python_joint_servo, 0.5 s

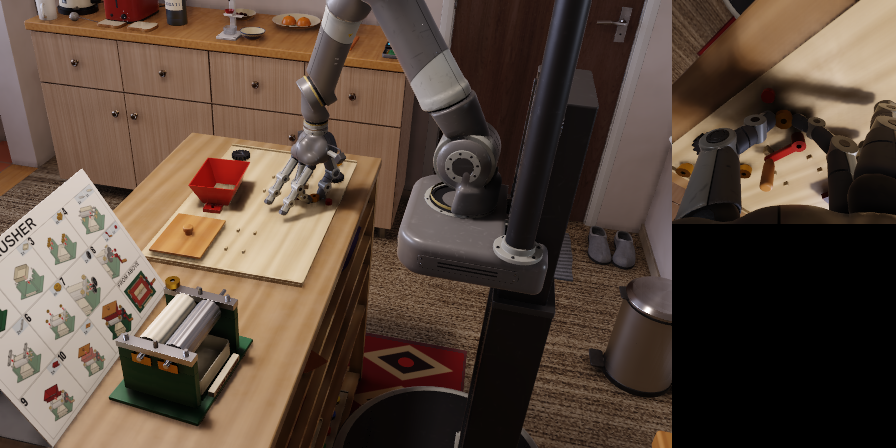R joints 4 28 -28 126 16 36 -114, 430 -207 31, 0 -1 -100, 59 81 -1, 19, tips 0 -23 175, 30 118 163, 0 20 177, -30 119 162. Torso joints 798. Base. Camera 37 1229 877, 19 -82 -53, -97 -25 4
arm.servo_j([0.064, 0.486, -0.495, 2.203, 0.271, 0.628, -1.988])
arm.gripper.move(0.019)
arm.move_thumb(0.000, -0.023, 0.175)
arm.move_index(0.030, 0.118, 0.163)
arm.move_middle(0.000, 0.020, 0.177)
arm.move_ring(-0.030, 0.119, 0.162)
torso.move(0.798)
base.move(0.000, 0.000, 0.000)

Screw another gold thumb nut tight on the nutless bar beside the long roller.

arm.servo_j([0.060, 0.474, -0.500, 2.204, 0.260, 0.639, -1.985])
arm.gripper.move(0.004)
arm.move_thumb(0.000, -0.005, 0.168)
arm.move_index(0.030, 0.105, 0.172)
arm.move_middle(0.000, -0.007, 0.165)
arm.move_ring(-0.030, 0.104, 0.172)
base.move(0.000, 0.000, -0.001)
